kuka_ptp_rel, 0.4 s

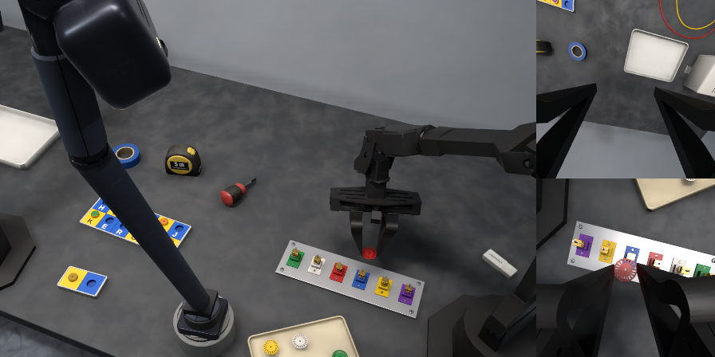R joints 49 -1 125 16 74 34, 179 -252 873, -39 -5 -92, -14 99 0, 25. L joints 0 -2 78 0 105 0, 397 470 1094, -3 0 -100, 0 100 0, 66. Camera -452 -210 1686, 68 15 -72, 21 -98 0

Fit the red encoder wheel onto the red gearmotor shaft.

R: PTP_REL {A1 -0.91, A2 1.16, A3 -0.52, A4 -0.38, A5 -0.13, A6 -1.01}
R: GRIP(20.0)
